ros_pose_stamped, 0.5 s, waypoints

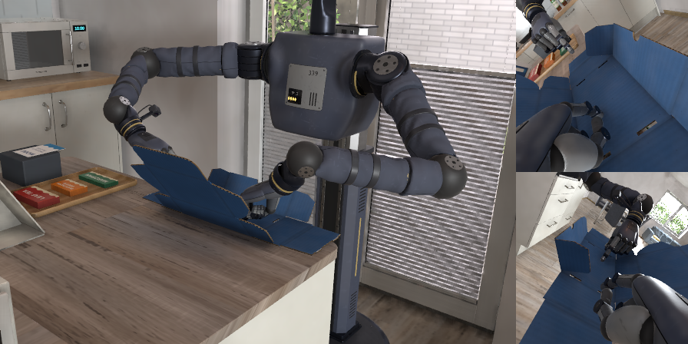R 475 -167 916, -7 24 -97, 2 97 24, 0, tips 33 78 94, 28 109 121, 5 40 64, -10 37 58, -22 38 55. L 473 141 876, 0 -6 -100, -4 100 -6, 0, tips 33 -78 95, 29 -110 122, 5 -40 64, -10 -38 58, -22 -38 54. Base. Camera 1328 833 1379, -73 -60 -32, -64 77 2
right_pose: {position: {x: 0.4748, y: -0.1667, z: 0.9158}, orientation: {x: -0.006, y: -0.992, z: -0.123, w: 0.036}}
right_gripper: {position: 0.0000}
right_thumb: {thumb_x: 0.0328, thumb_y: 0.0778, thumb_z: 0.0941}
right_index: {index_x: 0.0284, index_y: 0.1093, index_z: 0.1213}
right_middle: {middle_x: 0.0053, middle_y: 0.0399, middle_z: 0.0638}
right_ring: {ring_x: -0.0098, ring_y: 0.0373, ring_z: 0.0585}
right_little: {little_x: -0.0217, little_y: 0.0380, little_z: 0.0547}
left_pose: {position: {x: 0.4729, y: 0.1415, z: 0.8763}, orientation: {x: -0.021, y: 0.999, z: -0.032, w: 0.001}}
left_gripper: {position: 0.0000}
left_thumb: {thumb_x: 0.0326, thumb_y: -0.0782, thumb_z: 0.0946}
left_index: {index_x: 0.0287, index_y: -0.1098, index_z: 0.1215}
left_middle: {middle_x: 0.0053, middle_y: -0.0397, middle_z: 0.0637}
left_ring: {ring_x: -0.0101, ring_y: -0.0378, ring_z: 0.0585}
left_little: {little_x: -0.0217, little_y: -0.0377, little_z: 0.0541}
base: {forward: 0.0000, left: 0.0000, turn_left: 0.000}

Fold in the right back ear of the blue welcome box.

right_pose: {position: {x: 0.4944, y: -0.1857, z: 0.9032}, orientation: {x: -0.124, y: -0.972, z: -0.100, w: 0.172}}
right_index: {index_x: 0.0284, index_y: 0.1094, index_z: 0.1213}
right_middle: {middle_x: 0.0054, middle_y: 0.0399, middle_z: 0.0645}
right_ring: {ring_x: -0.0098, ring_y: 0.0372, ring_z: 0.0583}
right_little: {little_x: -0.0215, little_y: 0.0380, little_z: 0.0549}
left_pose: {position: {x: 0.4730, y: 0.1454, z: 0.8612}, orientation: {x: -0.023, y: 1.000, z: -0.001, w: 0.000}}
left_thumb: {thumb_x: 0.0332, thumb_y: -0.0776, thumb_z: 0.0953}
left_index: {index_x: 0.0250, index_y: -0.0930, index_z: 0.1261}
left_middle: {middle_x: 0.0053, middle_y: -0.0398, middle_z: 0.0636}
left_ring: {ring_x: -0.0102, ring_y: -0.0378, ring_z: 0.0584}
left_little: {little_x: -0.0221, little_y: -0.0380, little_z: 0.0545}
